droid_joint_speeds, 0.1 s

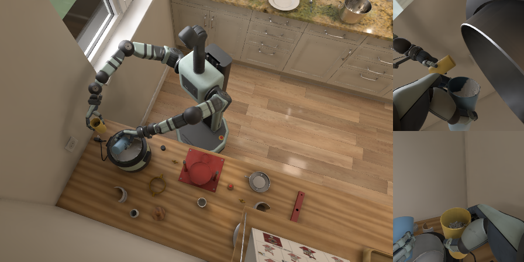R joints 126 33 46 69 7 -26 4, 690 -132 329, 8 81 -59, 100 -10 1, 47, tips 12 12 104, 17 72 107, 3 72 106, -10 71 102. L joints 132 7 30 100 -10 46 -107, 662 15 272, 96 19 -22, -23 95 -21, 46, tips 15 -4 104, 17 -62 105, 3 -64 105, -11 -62 102. Torso joints 744. Base. Camera 634 622 1527, -25 -28 -93, -74 67 0

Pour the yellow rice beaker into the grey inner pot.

[0.00, 0.00, 0.00, 0.00, 0.00, 0.00, 0.00, 0.60, 0.000, 0.000, 0.000, 0.000, 0.000, 0.000, 0.000, 0.000, 0.000, 0.000, 0.000, 0.000, 0.00, 0.00, 0.00, 0.00, 0.00, 0.00, 0.00, 0.60, 0.000, 0.000, 0.000, 0.000, 0.000, 0.000, 0.000, 0.000, 0.000, 0.000, 0.000, 0.000, 0.000, 0.000, 0.000, 0.00]
